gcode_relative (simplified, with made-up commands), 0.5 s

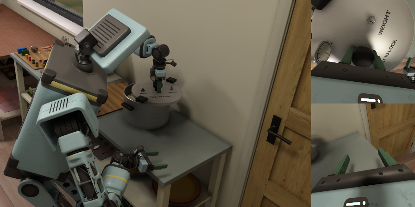R 430 -66 63, 93 29 -20, 30 -95 -2, 86. L 461 337 225, 1 0 -100, 8 -100 0, 49. Base. Camera 171 -1316 1082, 15 86 -49, 99 -13 7

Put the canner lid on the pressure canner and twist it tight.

T2 G91 G1 X-4.4 Y5.2 Z-3.5 A-0.1 B-0.1 C2.0 S27.1
